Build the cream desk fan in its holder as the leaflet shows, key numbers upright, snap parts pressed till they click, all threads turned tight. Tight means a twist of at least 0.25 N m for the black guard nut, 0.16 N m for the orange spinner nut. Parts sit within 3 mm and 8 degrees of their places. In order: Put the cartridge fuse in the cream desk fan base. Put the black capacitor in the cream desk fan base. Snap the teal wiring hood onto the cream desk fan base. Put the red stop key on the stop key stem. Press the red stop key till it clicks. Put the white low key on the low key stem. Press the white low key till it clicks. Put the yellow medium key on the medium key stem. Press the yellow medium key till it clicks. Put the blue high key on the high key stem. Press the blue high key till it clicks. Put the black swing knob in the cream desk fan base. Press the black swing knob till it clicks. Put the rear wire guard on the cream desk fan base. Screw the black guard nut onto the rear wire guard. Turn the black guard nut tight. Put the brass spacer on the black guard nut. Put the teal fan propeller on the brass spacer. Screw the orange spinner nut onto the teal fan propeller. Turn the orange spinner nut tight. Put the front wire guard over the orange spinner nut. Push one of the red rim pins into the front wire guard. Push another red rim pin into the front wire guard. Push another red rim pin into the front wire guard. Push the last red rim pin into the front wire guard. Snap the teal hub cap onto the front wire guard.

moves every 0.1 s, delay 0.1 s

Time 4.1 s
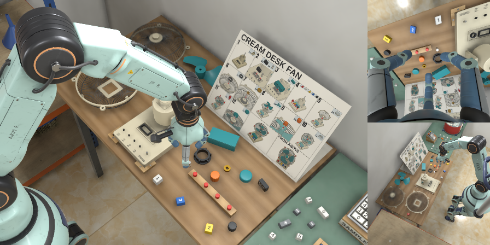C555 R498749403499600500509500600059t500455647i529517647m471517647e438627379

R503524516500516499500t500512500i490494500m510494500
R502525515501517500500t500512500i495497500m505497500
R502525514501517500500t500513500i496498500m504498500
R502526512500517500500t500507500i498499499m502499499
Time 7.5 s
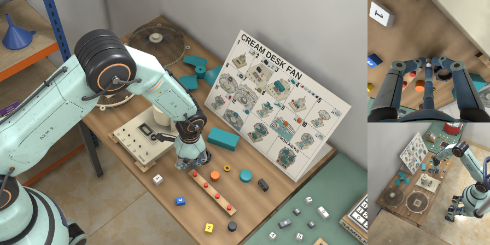C555 R500787414500600500566500575014t500485646i513508647m487508647e457651394

Rt500504500i495498500m505498500
Ri497499500m503499500
Rt500503498i495498497m505498497
Rt500506496i491495494m509495494
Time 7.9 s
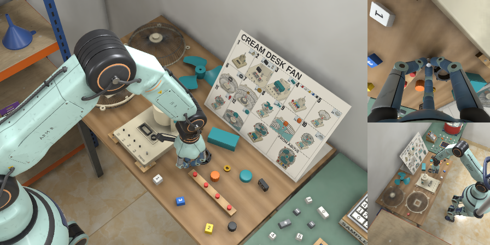C555 R500787414500600500566500575009t500488647i511506648m489506648e456651394

R500501500t500508495i489493492m511493492
R498495500i489494493m511494493
R495486500500499500500t500507497i490494494m510494494
R485481501500498500500
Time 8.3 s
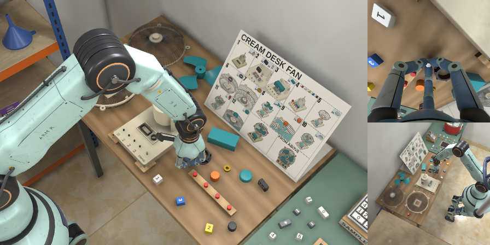C555 R499785414500600500566500575007t500488646i510505646m490505646e456651393

R470481503500496500500
R459483507500495500500
R455485513500494500500
R460487522500494500500
